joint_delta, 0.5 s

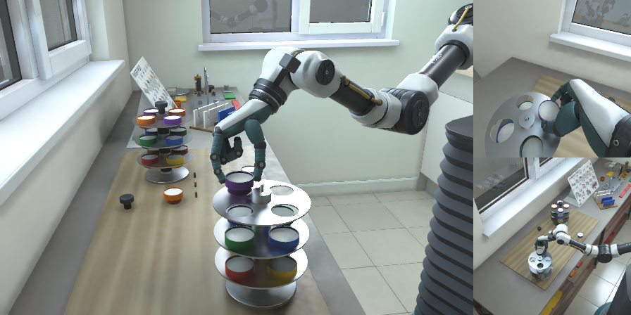R joints 60 -7 62 -1 -73 38, 742 -135 216, 20 43 -88, 91 -41 0, 29, tips 15 16 124, 15 75 125, 6 44 63, -10 42 56, -22 42 51. Torso joints 316. Base. Camera 1083 428 504, -48 -80 -36, -85 52 -1

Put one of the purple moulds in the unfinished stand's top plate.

R491500498500511499484t500515498i502485497m500500500r499501499l501499501 B500500500
